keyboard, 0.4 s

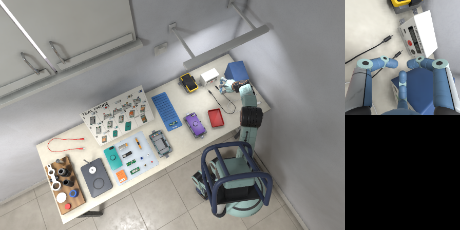R 374 1494 849, -37 79 49, 46 -30 84, 22, tips 0 -19 133, 16 10 133, -16 10 133. Base. Camera 1596, 1 92 38, 100 -1 0

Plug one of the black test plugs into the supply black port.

> a11 f32 w25 i2
